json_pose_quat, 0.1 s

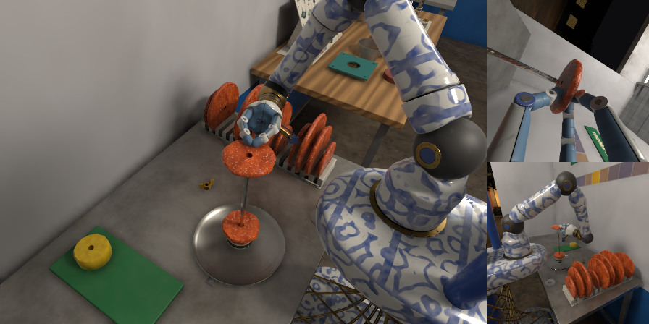R 388 120 334, -28 95 11, 3 -11 99, 5, tips 0 -18 146, 5 4 146, -6 4 146. Base. Camera 173 558 767, 33 -62 -71, -85 -53 7
{"arm": {"position": [0.388, 0.120, 0.334], "rotation": [0.107, 0.094, -0.660, -0.737], "gripper": 0.005, "thumb": [0.000, -0.018, 0.146], "index": [0.005, 0.004, 0.146], "middle": [-0.006, 0.004, 0.146]}, "base": [0.000, 0.000, 0.000]}

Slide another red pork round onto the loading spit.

{"arm": {"position": [0.388, 0.120, 0.328], "rotation": [0.106, 0.095, -0.663, -0.735], "gripper": 0.013, "thumb": [0.000, 0.002, 0.136], "index": [-0.019, -0.010, 0.127], "middle": [0.017, -0.010, 0.127]}}
